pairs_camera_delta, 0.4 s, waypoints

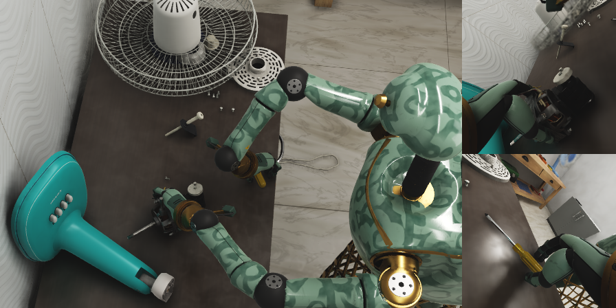R 67 51 1827, -4 49 87, 90 -36 24, 33, tips 12 17 104, 18 62 105, 3 62 105. L -133 128 1735, -17 40 90, 61 76 -22, 71, tips 4 1 103, 19 -84 106, 4 -81 105. Camera 1615, 3 -50 -86

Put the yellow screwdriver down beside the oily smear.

R: position x=+0 y=-7 z=-12 grip=+1 thumb thumb_x=+0 thumb_y=+0 thumb_z=+0 index index_x=+0 index_y=+0 index_z=+0 middle middle_x=+0 middle_y=+0 middle_z=+0 | L: position x=+0 y=+3 z=+5 rotation rx=+0.2 ry=+0.0 rz=+0.2 grip=-15 thumb thumb_x=+11 thumb_y=-48 thumb_z=-10 index index_x=-2 index_y=+31 index_z=+2 middle middle_x=+0 middle_y=+17 middle_z=-1
